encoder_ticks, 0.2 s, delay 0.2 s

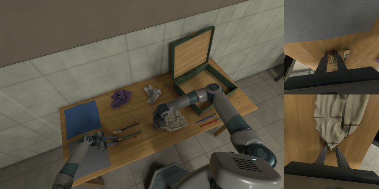R joints 76 20 -100 105 74 -69 -2, 516 18 25, 0 17 -98, -100 0 0, 36. L joints 63 67 -90 94 120 -53 -84, 528 344 19, 0 -62 -78, 100 -1 1, 30. Torso joints 743. Base. Camera 139 231 1168, 52 -16 -84, -36 -93 -4
2914,2275,908,3245,2885,1259,2025,36,2762,2815,1025,3113,3411,1442,1087,30,743,0,0,2048

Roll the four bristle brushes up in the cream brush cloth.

2942,2294,925,3281,2907,1237,2034,40,2798,2833,1029,3162,3375,1424,1152,35,743,0,0,2048
